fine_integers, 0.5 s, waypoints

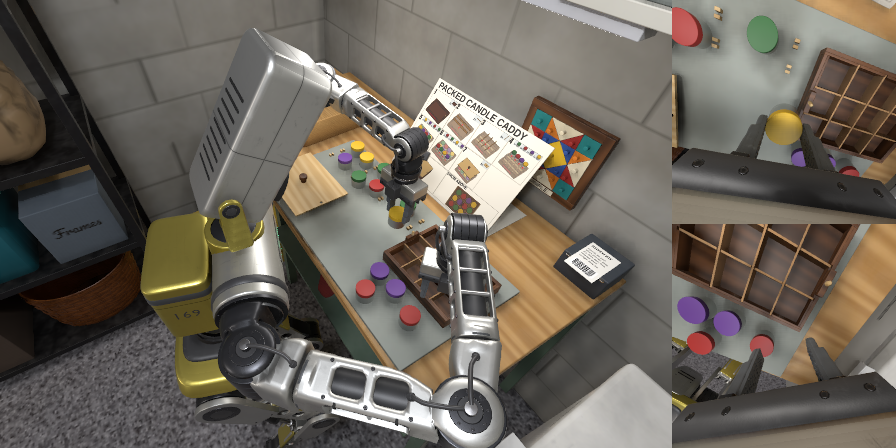R 426 -111 129, 1 0 -100, 84 -55 1, 60. L 421 142 131, 0 0 -100, 40 -92 0, 46. Base. Camera 117 -467 818, 15 65 -74, 97 -23 -1
42590,-11110,12850,27591,14961,90,5970,42149,14164,13119,-30716,-6381,-3,4619,0,0,0

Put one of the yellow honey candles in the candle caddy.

39977,-13015,11901,26761,16491,-28,5969,42011,6763,11553,-30781,-6389,-25,3630,-10,1,0
